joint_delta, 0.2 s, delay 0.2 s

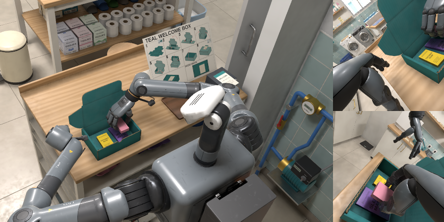R joints 56 45 -59 94 94 -59 -40, 567 -30 94, 0 1 -100, 2 100 1, 36, tips 17 18 124, 26 69 125, 6 70 124, -15 70 121. L joints 31 77 -48 122 48 -47 47, 559 221 123, 1 -8 -100, -96 28 -3, 96, tips 17 13 122, 29 -106 124, 6 -107 125, -18 -107 121. Torso joints 746. Base. Camera -357 536 1357, 51 -45 -73, -57 -81 10

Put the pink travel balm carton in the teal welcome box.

R489492495489493510488485t500510499i500494499m500498500r500498500 L501500500500500499500500t500500500i500500500m500500500r500500500 B500500500
